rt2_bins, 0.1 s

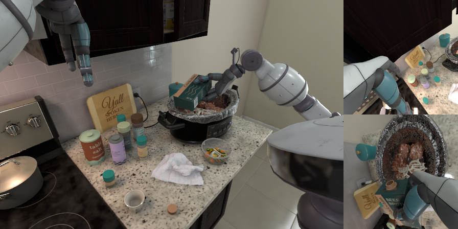R 772 -255 271, 48 86 -15, 12 -24 -96, 51, tips 22 23 153, 29 94 155, 6 94 155. L 657 224 467, 0 0 -100, -100 0 0, 119, tips 21 14 152, 30 -130 154, 6 -130 154. Camera 136 278 620, 73 -45 -51, -52 -85 0

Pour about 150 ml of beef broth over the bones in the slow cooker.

0 128 128 128 128 128 128 178 127 128 128 128 128 128 128 128 128 128 128 128 128 128 128 0 128 128 128 128 128 128 128 128 128
